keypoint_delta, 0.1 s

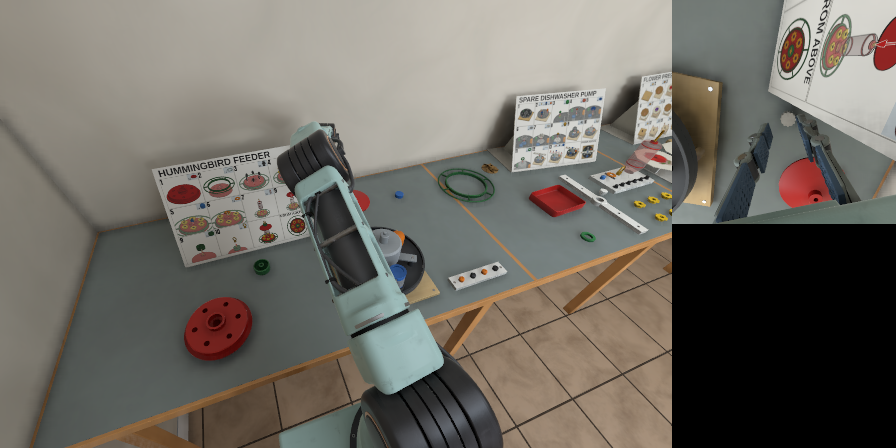R -37 666 715, 0 100 -1, -73 1 69, 39. Base. Camera 727, 0 71 70, 100 0 0

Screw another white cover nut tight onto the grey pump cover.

R494518502499500501501500503 B500500500
